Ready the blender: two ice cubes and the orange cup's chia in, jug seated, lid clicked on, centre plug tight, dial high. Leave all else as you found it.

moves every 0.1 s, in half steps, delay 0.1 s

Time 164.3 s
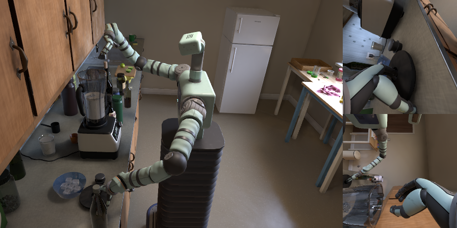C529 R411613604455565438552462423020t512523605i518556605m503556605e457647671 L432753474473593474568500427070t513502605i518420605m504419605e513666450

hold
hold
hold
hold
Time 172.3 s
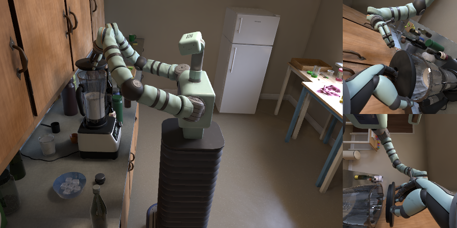C529 R411613605455565438552462423020t512523605i518556605m503556605e457647671 L408618566465593485538500408049t513492604i518432605m504429605e466615501

L503498497
hold
hold
hold
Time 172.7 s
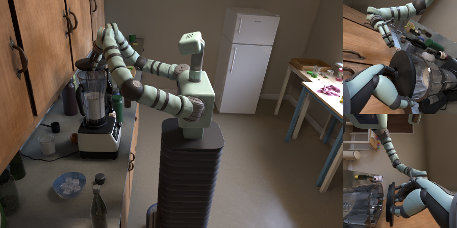C529 R411613605456565438552462423020t512523605i518556605m503556605e457647671 L408618566465593485538500408049t514492605i518432605m504430605e466615500

hold
hold
hold
hold
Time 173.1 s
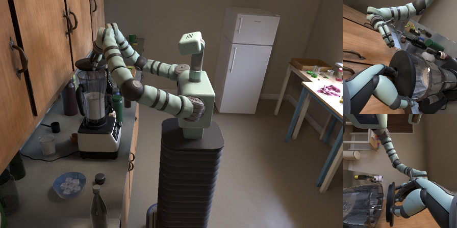C529 R411613605455565438552462423020t512523605i518556605m503556605e457647671 L408618566465593485538500408049t514492605i518432605m504430605e466615500

hold
hold
hold
hold
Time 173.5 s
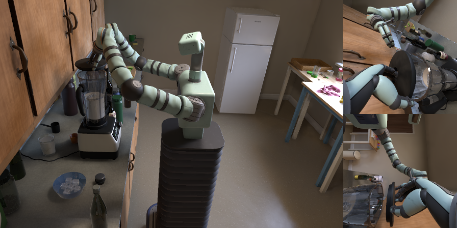C529 R411613605455565438552462423020t512523605i518556605m503556605e457647671 L408618566465593485538500408049t514492605i518432605m504430605e466615500

hold
hold
hold
Lt502457486
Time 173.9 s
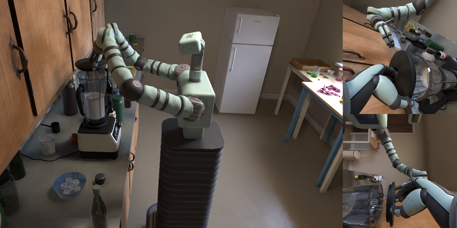C529 R411613605455565438552462423020t512523605i518556605m503556605e457647671 L408618566465593485538500408049t514492605i518432605m504430605e466615500

hold
hold
hold
hold
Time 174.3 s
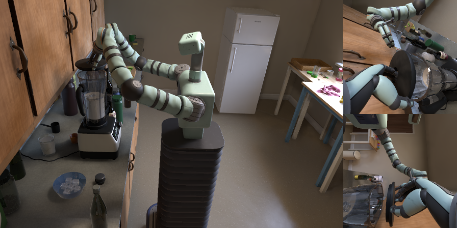C529 R411613605455565438552462423020t512523605i518556605m503556605e457647671 L408618566465593485538500408049t512492604i518432605m504429605e466615500

hold
hold
hold
hold
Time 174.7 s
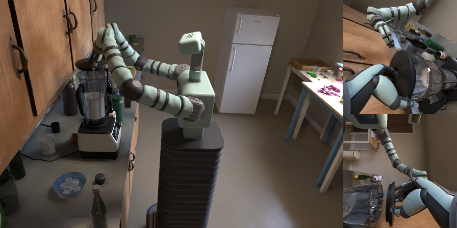C529 R411613605455565438552462423020t512523605i518556605m503556605e457647671 L408618566465593485538500408049t512492604i518432605m504429605e466615500

R502506486t500503500m500498500 L506516502499500502500
R501516471498500499500t500506500i500496501m500494500 L505536504
R499522464t500506500 L504542501499500504500
R498526461t500506500i500495500m500494500 L504540501
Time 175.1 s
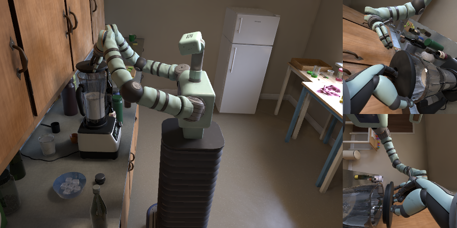C529 R411616601456564438552462424013t512527605i518554606m503552606e456650669 L408623567464592485538499408049t512492604i518432605m504429605e465619498

R499526462t500502499i500497499m500499499 L504530501499500502500
R500524466t501511496i500492497m500496498 L504518499
R501520477t500501500i500497500m500498500 L506514500
R502516486t501506498i500497499m500498499 L506512500
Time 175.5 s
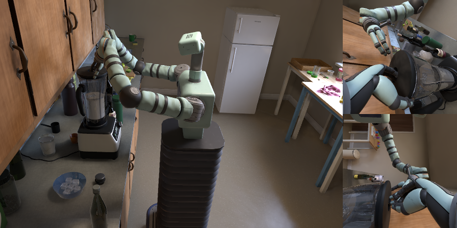C529 R409622594456564438552462424000t513535603i518547604m503548604e455654665 L408630566463591484539499408049t512492604i518432605m504429605e465622496

R502508492t502516493i499490496m500495498
Rt504526487i499484492m501491496 L504498501
Rt502517491i499488494m500494497 L504498501
Rt500490503i501502502m500504502
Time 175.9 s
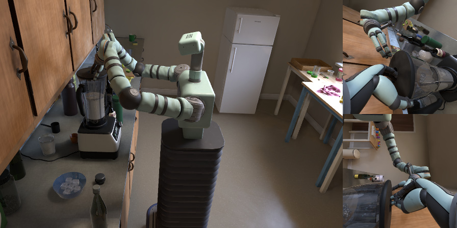C529 R409624592456564438552461424000t512541601i517546604m504543603e455655665 L408632566463591484539500408049t512492604i517432605m503429605e465623495

Ri501503502
hold
Ri501501500
R504496499
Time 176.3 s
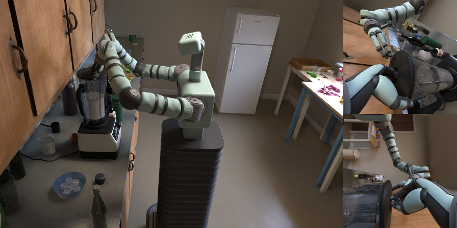C529 R409624592456564438552462424003t512532604i518548606m504547605e455655665 L408632566463591484539500408049t512492604i517432605m503429605e465623495

Ri500499500
Rt500501500
hold
hold
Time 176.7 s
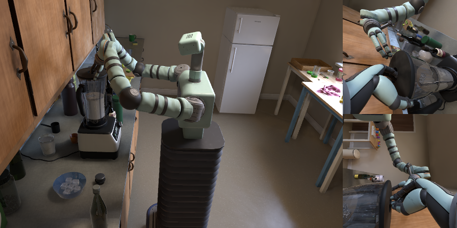C529 R409624592456564438552462424003t512531604i518548606m504547605e455655665 L408632566463591484539500408049t512492604i517432605m503429605e465623496

hold
hold
hold
hold
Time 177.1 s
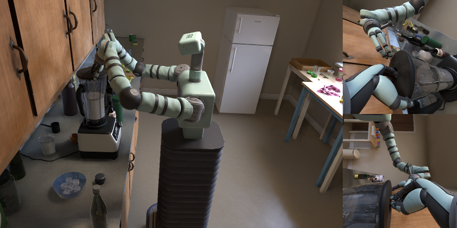C529 R409624592456564438552462424003t512532604i518547606m504547605e455655665 L408632566463591484539500408049t512492604i517432605m503429605e465623496

hold
hold
hold
hold
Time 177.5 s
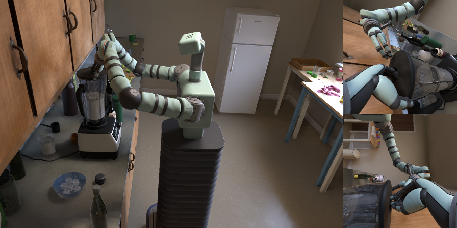C529 R409624592456564438552462424003t512532604i518547606m504547605e455655665 L408632566463591484539500408049t512492604i517432605m503429605e465623496

hold
hold
hold
hold
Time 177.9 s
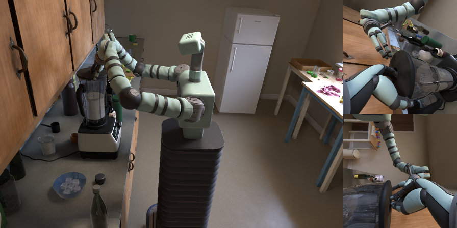C529 R409624592456564438552462424003t512532604i518547606m504547605e455655665 L408632566463591484539500408049t512492604i517432605m503429605e465623496

hold
hold
hold
hold
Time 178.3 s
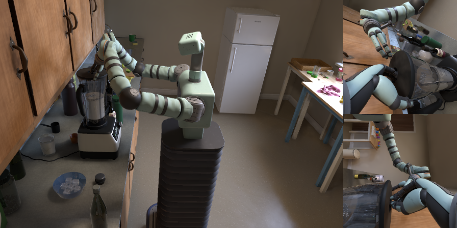C529 R409624592456564438552462424003t512532604i518547606m504547605e455655665 L408632566463591484539500408049t512492604i517432605m503429605e465623496

hold
hold
hold
hold
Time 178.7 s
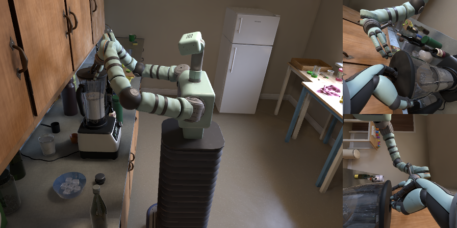C529 R409624592456564438552462424003t512532604i518547606m504547605e455655665 L408632566463591484539500408049t512492604i517432605m503429605e465623496

R504506501
R504514501
R504516499 L504500501
R504512499 L504502501
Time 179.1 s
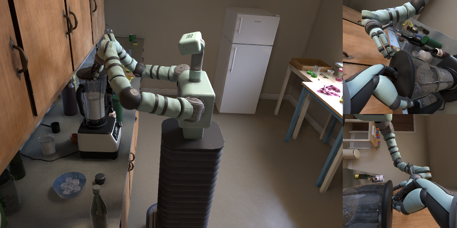C529 R409627592456564438552462423003t512532604i518547606m504547605e456658665 L408632566463591484539500408049t512492604i517432605m503429605e465623495

R504510501 L504504501
R502514501t502499501 L504508501
R501514498t504498501 L504510501
R499516497t505497501 L502510501
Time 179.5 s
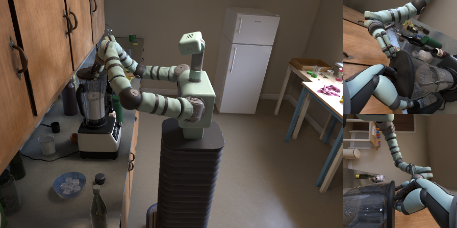C529 R410629592455564437552461424001t509534603i517548606m504547605e456659666 L408632567462591484539500408049t512492604i517432605m503430605e465623495

Rt506496501
Rt507495502i501498499
R495506496t508495502 L498504499
R495498496t509494502 L498500499t504458487i501528493m500515497
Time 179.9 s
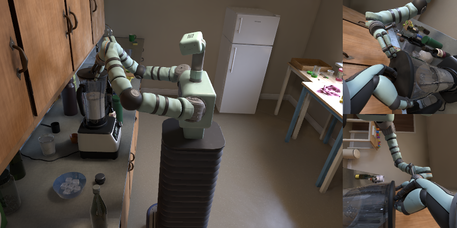C529 R410629593455564437552461424001t509534603i517548606m504547605e456660666 L409632567462591485539501408048t512492604i517432605m503430605e465624495

R499490497t509494502 L500494500
R503484499500500500500t509494502 L504490501
R504486499
Rt505495501i500501500
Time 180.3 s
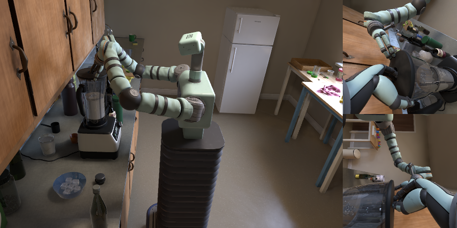C529 R409627592456564437552461424003t515531605i518546605m504547605e455657665 L408632567463592485538500408049t514492605i518432605m503430605e465623495

L506492500498500499500
Rt502497501
Rt501498501
Rt500499501 L506492500
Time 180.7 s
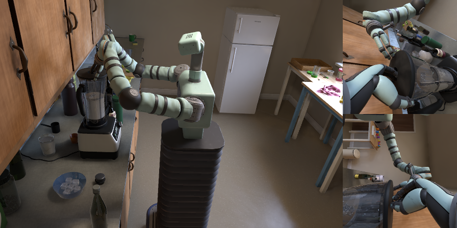C529 R409626592456564437552461424005t517530605i518547605m504547605e455657665 L408632567463592484538500408049t514492605i518432605m503430605e465623495

Rt499499500
hold
Rt498499500 Lt500457486m500516496
Rt498499500
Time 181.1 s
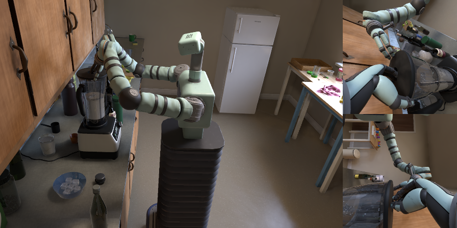C529 R409626592456564437552461424005t516530605i518547605m504547605e455657665 L408632567463592484538500408049t514492605i518432605m503430605e465623495

Rt497501500
Rt498502499
hold
hold
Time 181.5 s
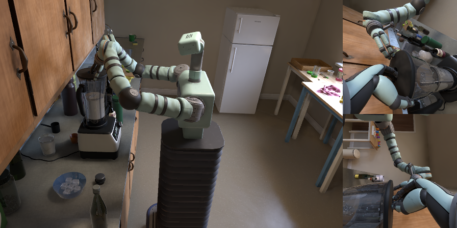C529 R409626592456564437552461424004t513531605i518547605m504547605e455657665 L408632566463592484539500408049t514492605i518432605m504430605e465623495

hold
hold
hold
hold
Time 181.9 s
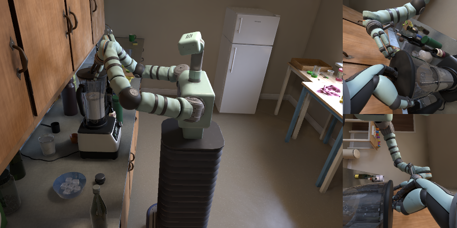C529 R409626592456564437552461424003t513531604i518547605m504547605e455657665 L408632566463592484539500408049t514492605i518432605m504430605e465623495

hold
hold
hold
hold
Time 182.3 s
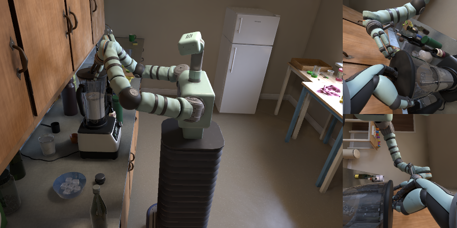C529 R409626592456564437552461424003t513531604i518547605m504547605e455657665 L408632566463592484539500408049t514492605i518432605m504430605e465623495

hold
hold
Lt499458487
hold
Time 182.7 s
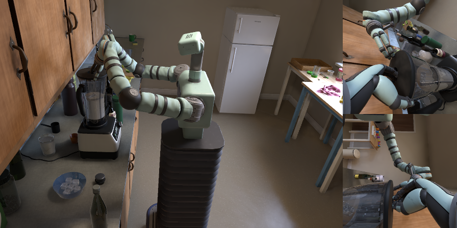C529 R409626592456564437552461424003t513531604i518547605m504547605e455657665 L408632566463592484539500408049t514492605i518432605m504430605e465623495

hold
hold
hold
hold
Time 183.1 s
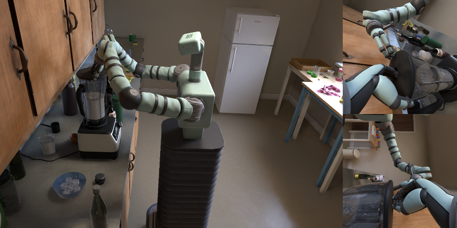C529 R409626592456564437552461424003t513531604i518547605m504547605e455657665 L408632566463592484539500408049t513492605i518432605m504430605e465623495

hold
hold
hold
hold
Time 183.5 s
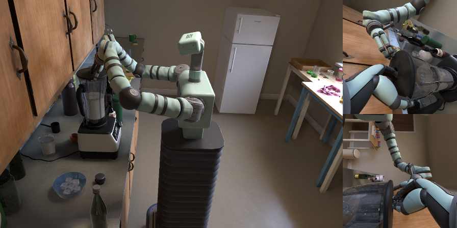C529 R409626592456564437552461424003t513531604i518547605m504547605e455657665 L408632566463592484539500408049t513492605i518432605m504430605e465623495

hold
hold
hold
hold
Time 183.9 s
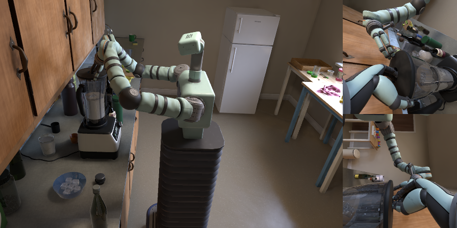C529 R409626592456564437552461424003t513531604i518547605m504547605e455657665 L408632566463592484539500408049t513492605i518432605m504430605e465623495

hold
hold
hold
hold
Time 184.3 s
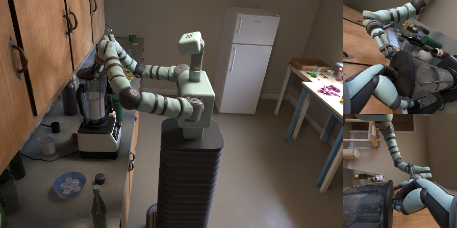C529 R409626592456564437552461424003t513531604i518547605m504547605e455657665 L408632566463592484539500408049t513492605i518432605m504430605e465623495

hold
hold
hold
hold
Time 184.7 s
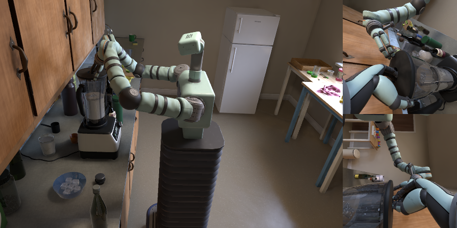C529 R409626592456564437552461424003t513531604i518547605m504547605e455657665 L408632566463592484539500408049t513492605i518432605m504430605e465623495

hold
hold
hold
R523494499 Lt498478497i500514498m500508499
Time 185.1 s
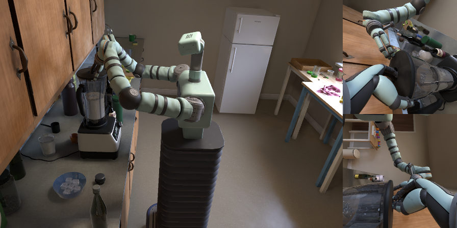C529 R409626592456564437552461424003t513531604i518547605m504547605e455657665 L408632566463592484539500408049t513492605i518432605m504430605e465623495

R536490499 L506490502t501500500i500501500m500501500
R528492498 Lt500501500i500499500m500499500
R513496500 L506490500t500501500i500498500m500498500
L504492499t499500500i500498500m500497500
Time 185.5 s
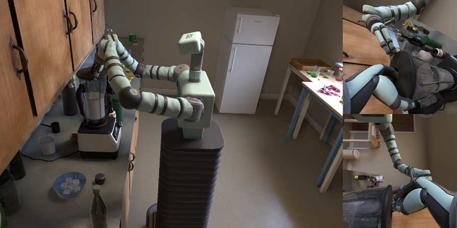C529 R414625592455564437552461424003t513531604i518547605m504547605e456658667 L408631567463592484539500408054t514496605i518430605m504429605e465622496

L503492499t500501500i500498500m500497500
L503484499t500508499i500492500m500492500
L502470494t499508499i500490500m500491500
L506454481t499504500i500494500m500494500
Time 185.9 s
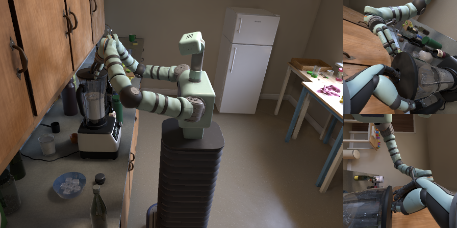C529 R414626592456564437552461424003t513531604i518547605m504547605e456658667 L408628567463592484538499408064t513500604i518424605m504422606e465620497

L514446462500498500500t500500501i500499500m500499500
L522468431500496500500t500498501m500502500
L528498406503496499500t500498500
L527530402503492497500
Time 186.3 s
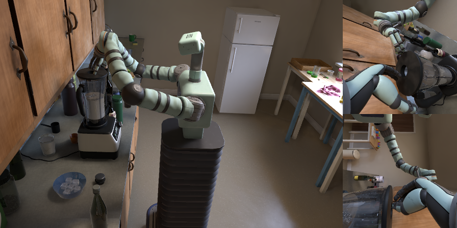C529 R414626592456564437552461424003t513531604i518547605m504547605e456658667 L411621556463592483540499408069t513501605i518421605m504420606e471619487

L525556409504488495500
L521576427506486494500
L519586445506484494500
L518592457506482494500
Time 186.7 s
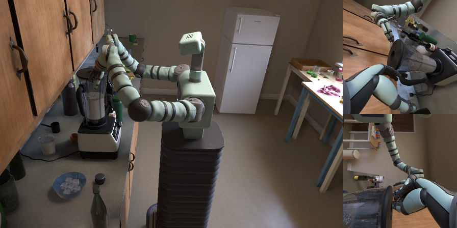C529 R414626591456564437552461424003t513531604i518547605m504547605e456658667 L416635537468593484548502412067t513500604i518421605m504421606e480629471

L515596465507480492500
L516598469507478492500
L515600471507478492500
L513600473509478492500
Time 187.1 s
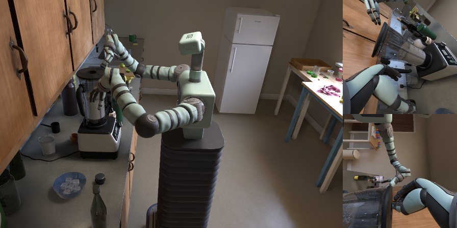C529 R414626592456564437552461424003t513531604i518547605m504547605e456658667 L419657529475596485562503421067t513500604i518421605m504421606e487638462

L512602475509478492500
L512602476509478492500
L512600476509478492500
L511602478509478492500
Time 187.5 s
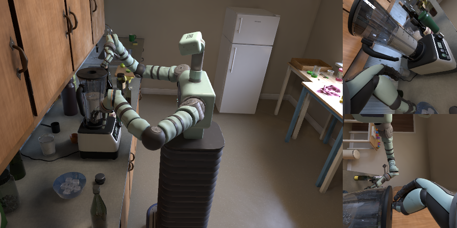C529 R414626591456564437552461424003t513531604i518547605m504547605e456658667 L421680523483598488574505433067t513500604i518421605m504421606e493647457

L511602478509476492500
L509602478509476492500
L507602477506478494500
L503602476506478494500
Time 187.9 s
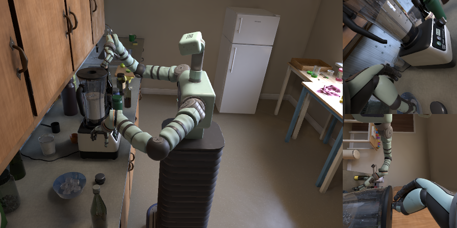C529 R414626591456564437552461424003t513531604i518547605m504547605e456658667 L423704518491599493585504448067t513500604i518421605m504421606e497658455

L503602478509478492500
L501600477508478494500e506550506
L500596479506480495500
L501578484506484495500
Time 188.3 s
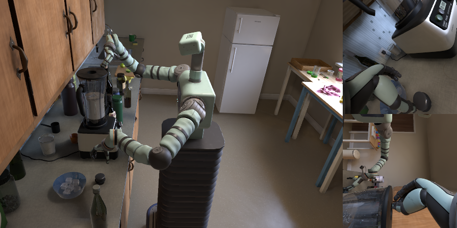C529 R414626591456564437552461424003t513531604i518547605m504547605e456658667 L423728513498600498593501463067t513500604i518421605m504421606e499670456

L502556488503488497500
L502530494501494498500
hold
hold
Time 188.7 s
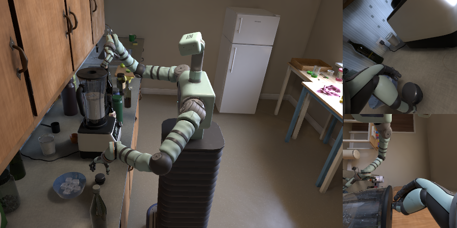C529 R414626591456564437552461424003t513531604i518547605m504547605e456658667 L423739511500600500595500470067t513500604i518421605m504421606e500674458

hold
hold
hold
L501496503
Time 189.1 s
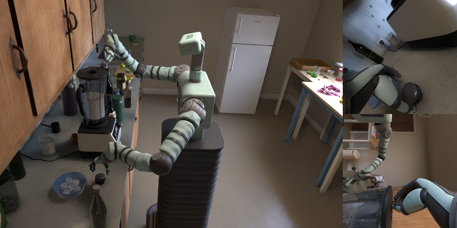C529 R414626591456564437552461424003t513531604i518547605m504547605e456658667 L423738511500600500595500470067t513500604i518421605m504421606e500674458

hold
hold
hold
hold
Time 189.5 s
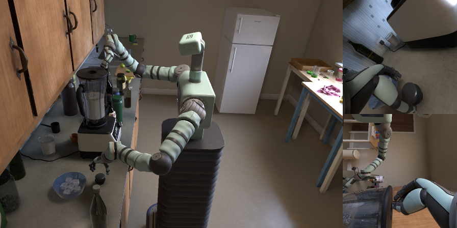C529 R414626591456564437552461424003t513531604i518547605m504547605e456658667 L423738511500600500595500470067t513500604i518421605m504421606e500674458

hold
hold
hold
hold
